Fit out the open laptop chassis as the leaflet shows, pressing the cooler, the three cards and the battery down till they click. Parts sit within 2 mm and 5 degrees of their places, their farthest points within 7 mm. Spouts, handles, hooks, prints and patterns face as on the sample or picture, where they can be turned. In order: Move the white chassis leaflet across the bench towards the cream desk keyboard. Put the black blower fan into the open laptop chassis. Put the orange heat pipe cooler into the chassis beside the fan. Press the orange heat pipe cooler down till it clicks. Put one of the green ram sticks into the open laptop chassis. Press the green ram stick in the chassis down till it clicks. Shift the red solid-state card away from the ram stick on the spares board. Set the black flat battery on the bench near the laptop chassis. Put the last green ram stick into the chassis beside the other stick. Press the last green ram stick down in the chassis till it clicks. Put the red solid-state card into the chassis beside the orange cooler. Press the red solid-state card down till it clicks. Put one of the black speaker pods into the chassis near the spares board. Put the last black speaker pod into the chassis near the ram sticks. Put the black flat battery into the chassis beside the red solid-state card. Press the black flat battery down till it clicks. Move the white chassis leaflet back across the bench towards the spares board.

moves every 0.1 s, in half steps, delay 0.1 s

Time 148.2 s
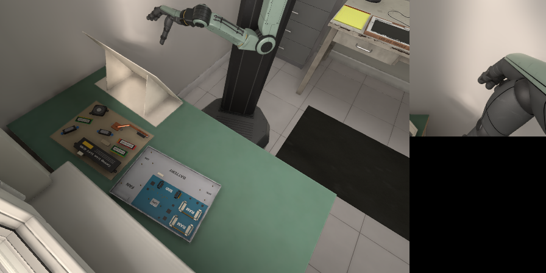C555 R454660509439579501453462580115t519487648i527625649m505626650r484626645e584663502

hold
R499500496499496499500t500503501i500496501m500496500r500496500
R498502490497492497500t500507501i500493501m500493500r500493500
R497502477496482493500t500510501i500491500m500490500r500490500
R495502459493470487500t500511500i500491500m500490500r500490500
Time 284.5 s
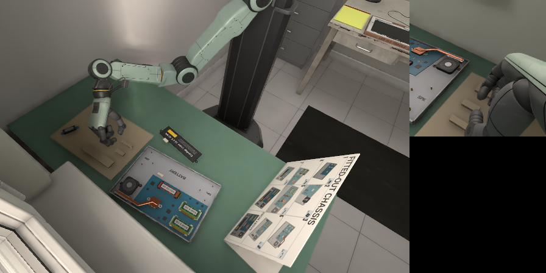C555 R425695378538590481464496407009t522536629i524577630m508552589r487548579e485666451

R430512557504492500500
R446516543504492500500
R463520531
R481520517502498501500
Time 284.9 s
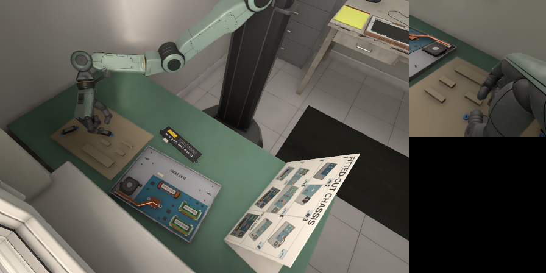C555 R412699389540590486470498405009t522536629i524577630m508552589r487548579e474655454

R492514507
hold
hold
hold
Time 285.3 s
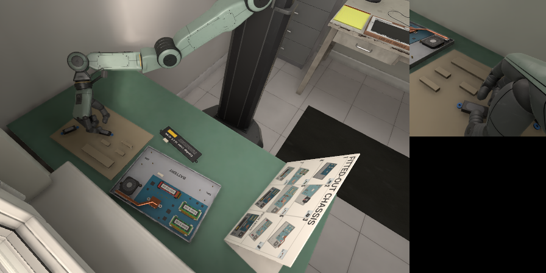C555 R410701391540590486470499404009t522536629i524577630m508552589r487548579e473653455

R501502494
R503504490
R503506488
R504510487
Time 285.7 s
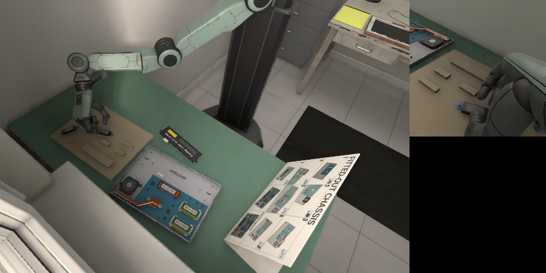C555 R410702390540591486470499405009t522536629i524577630m508552589r487548579e474653454

R503514490
R501520494
R501520498
R500516500
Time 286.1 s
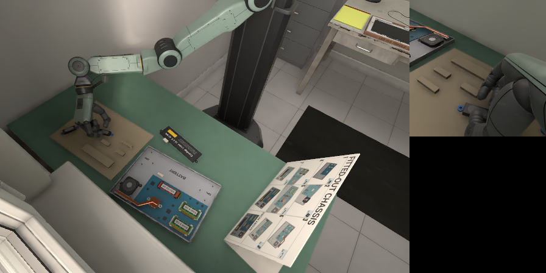C555 R410705388540591486470499405009t522536629i524577630m508552589r487548579e473653453

R500512500
R500508500
hold
hold
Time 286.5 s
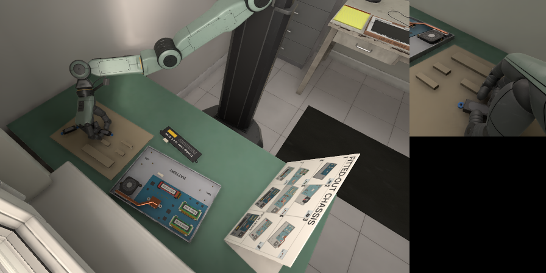C555 R410708388540591486470499405009t522536629i524577630m508552589r487548579e473653453

hold
Rt500502500i500497501
Rt500504500i500496501
Ri500495500
Rt500503500i500494500
